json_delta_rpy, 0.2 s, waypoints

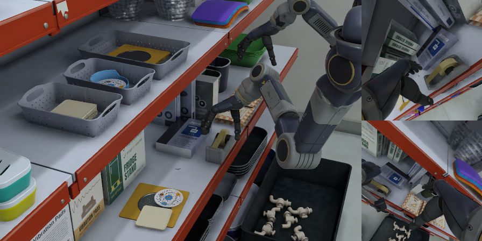R 419 -267 282, 0 0 -100, 100 0 0, 96, tips 15 -12 123, 21 106 124, 4 106 125, -13 107 122, -28 104 102. L 460 -53 102, 0 26 -97, -100 1 0, 89, tips 15 5 124, 21 -99 125, 4 -98 125, -12 -99 122, -27 -95 107. Camera 44 1187 879, 36 -80 -49, -91 -41 -1

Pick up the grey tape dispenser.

{"right": {"position": {"x": 0.0, "y": 0.1, "z": 0.0}}, "left": {"position": {"x": 9.3, "y": -30.9, "z": -4.8}, "rotation": {"roll": -0.3, "pitch": -0.1, "yaw": -0.1}, "thumb": {"thumb_x": -0.1, "thumb_y": 0.0, "thumb_z": 0.0}, "index": {"index_x": 0.0, "index_y": -0.1, "index_z": 0.0}, "middle": {"middle_x": 0.0, "middle_y": 0.2, "middle_z": 0.0}, "ring": {"ring_x": 0.0, "ring_y": 0.6, "ring_z": 0.1}, "little": {"little_x": -0.9, "little_y": -3.3, "little_z": -2.0}}}
